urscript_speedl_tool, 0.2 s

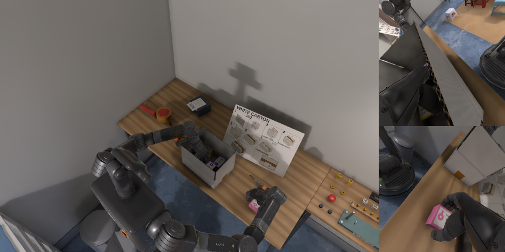R 311 1445 591, 10 99 -10, -70 14 70, 70, tips 15 4 125, 21 89 126, 4 89 125, -12 90 122, -28 92 108. L 3 1398 863, -10 99 9, -70 -14 70, 50, tips 16 -12 124, 21 -77 125, 4 -77 125, -13 -77 122, -27 -73 109. Base. Camera 2273, -3 78 62, 100 3 0

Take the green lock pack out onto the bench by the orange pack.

speedl(in_tool([0.000, 0.000, 0.000, 0.00, 0.00, 0.00]), a=5) # right
rq_move(70) # right
set_thumb([0.000, 0.000, 0.000]) # right
set_index([0.000, 0.000, 0.000]) # right
set_middle([0.000, 0.000, 0.000]) # right
set_ring([0.000, 0.000, 0.000]) # right
set_little([0.000, 0.000, 0.000]) # right
speedl(in_tool([-0.004, 0.002, -0.050, 0.00, 0.00, 0.00]), a=5) # left
rq_move(162) # left
set_thumb([0.000, 0.000, 0.000]) # left
set_index([0.000, 0.000, 0.000]) # left
set_middle([0.000, 0.000, 0.000]) # left
set_ring([0.000, 0.000, 0.000]) # left
set_little([0.000, 0.000, 0.000]) # left
set_base([0.000, 0.000, 0.00])
